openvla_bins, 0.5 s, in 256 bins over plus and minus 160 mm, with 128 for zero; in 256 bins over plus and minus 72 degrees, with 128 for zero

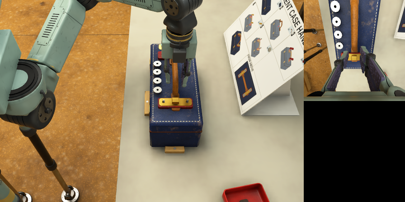R 68 -67 858, 1 62 78, 100 0 -1, 30. Base. Camera 1639, -1 -62 -78

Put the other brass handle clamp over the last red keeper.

128 49 188 128 128 127 63 128 128 128
